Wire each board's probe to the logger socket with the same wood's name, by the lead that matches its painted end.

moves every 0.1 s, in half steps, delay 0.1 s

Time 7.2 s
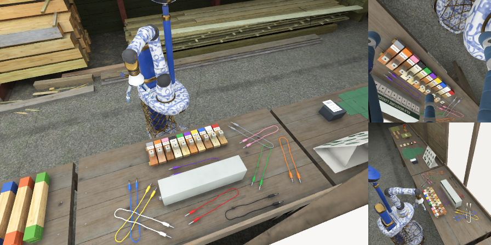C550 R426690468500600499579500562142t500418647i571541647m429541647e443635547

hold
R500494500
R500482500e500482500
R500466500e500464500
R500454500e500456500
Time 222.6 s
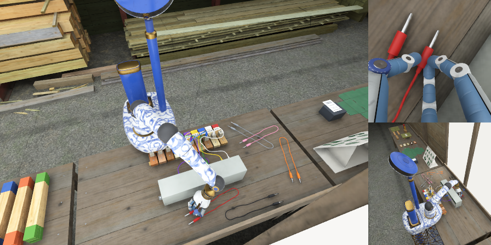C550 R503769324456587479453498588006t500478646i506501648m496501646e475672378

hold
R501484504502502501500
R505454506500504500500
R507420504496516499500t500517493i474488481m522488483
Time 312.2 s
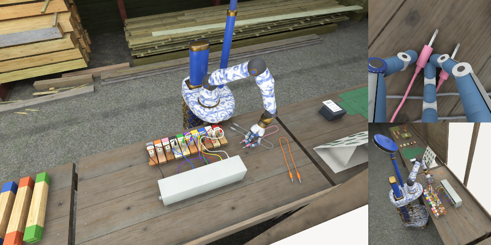C550 R601770428461587472452507587012t500471647i509503649m497502646e588645462

Rt500507499
Rt500508499
Rt500508499
Rt500508499
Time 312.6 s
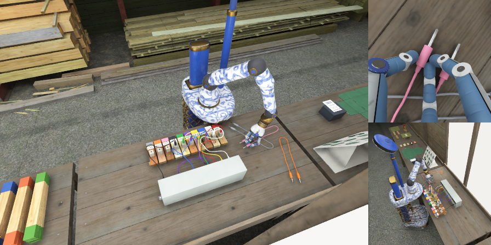C550 R601770428461587471452507587011t500473648i509503649m497502646e588645462

Rt500510496i486494492m507496495
Rt500517492i477489484m516491488
Rt500523489i470485477m523487481
hold
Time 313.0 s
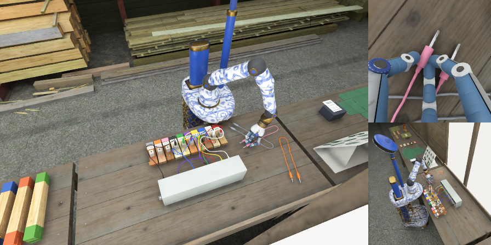C550 R601770428461587471452507587007t500476647i507502648m497501645e588645462

hold
R496482501502502501500i472487478
R495456496501508496500
R486440485496524484500t500517492i475488481m520489485
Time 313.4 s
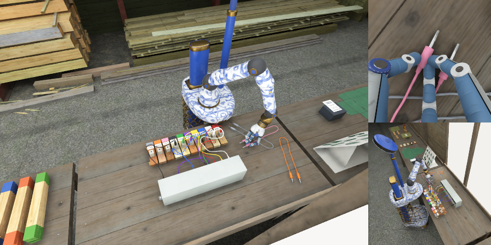C550 R600768428460587472452507588006t500477646i507501647m497501645e587644462

R477440474493540475500t500514494i479491486m516491489
R467450463492548470500e441456507
R461462457494550471500e444466504
R458470454495550474500
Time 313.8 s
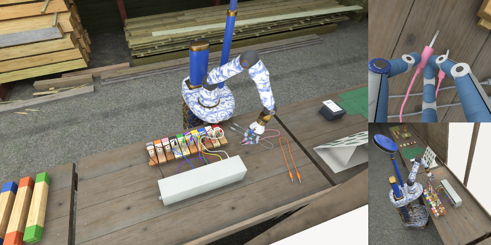C550 R596756423469592477479517596006t500477646i507501648m497501645e575633464

R455474455495552475500
R458474460495552475500
R460474467496552478500
R463472472498554479500
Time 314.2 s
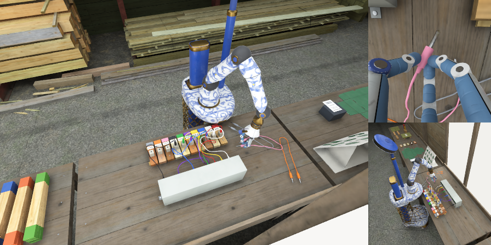C550 R587750413481597484521520596006t500477646i507501648m497501645e564629464

R465470477498554479500
R468468482498554480500
R471468487499554483500
R472468489501554484500
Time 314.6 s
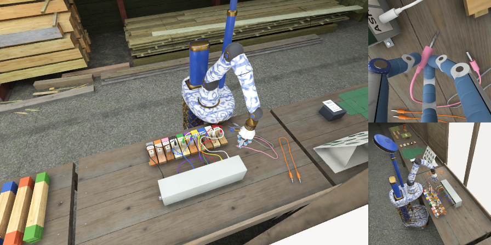C550 R579744408491599488561515578006t500477646i507501648m497501645e555625465

R471466491501554484500
R471468493501556484500
R471470493503556484500t500515493i477490484m518490487
R471474493502556486500
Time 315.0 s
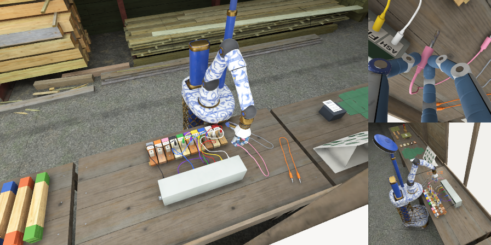C550 R573737406500600491589505546006t500477646i507501648m497501645e549622469

R470478495502554486500t500517492i475488482m520489485
R470482495504554487500t500519491i473487479m522488482
R468484495503556489500t500520490i472487478m523487481
R466488494503556489500
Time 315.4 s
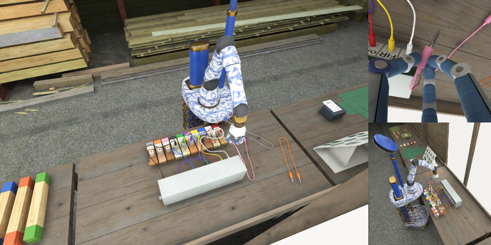C550 R567732405507599492600493505006t500477646i507501648m497501645e545620472

R466490494503556489500
R466492494503556489500t500517492i475488481m520489484
R464496493503556489500t500518491i473487479m522488483
R464498493503556489500t500517492i474488481m520489484
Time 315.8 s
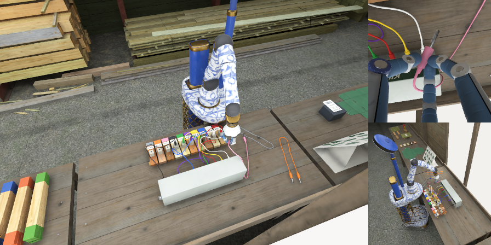C550 R560729404512599490592485463006t500478646i507501648m497501645e543619474

R462498493503556489500t500519491i473487479m522488483
R462500493503556489500i472487478m523487482
R462500495503556489500t500518492i474488480m521488484
R460500494503556490500t500516493i476489483m518490486
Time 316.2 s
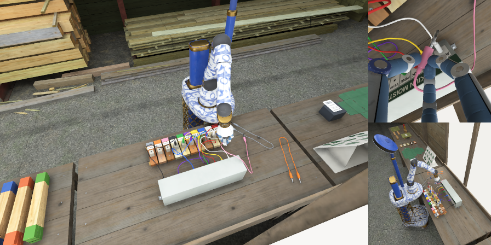C550 R551729402517598486561479424005t500478646i507501648m497501645e540619475

R462500493503556490500t500515493i477490484m517490487
R462500493503556489500t500517493i475489482m520489485
R460500494502556488500t500519491i473487479m522488483
R460500494500556487500i472487478m523487482
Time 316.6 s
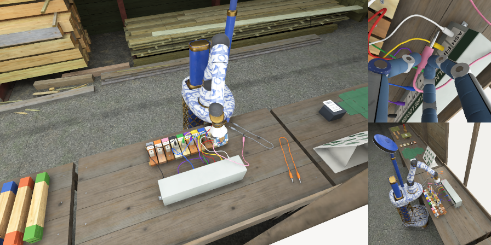C550 R543729400518597482527478406006t500478646i507501648m497501645e539619475

R460500494500556487500
R459500492500556485500
R458502494500556485500
R458508494500554485500
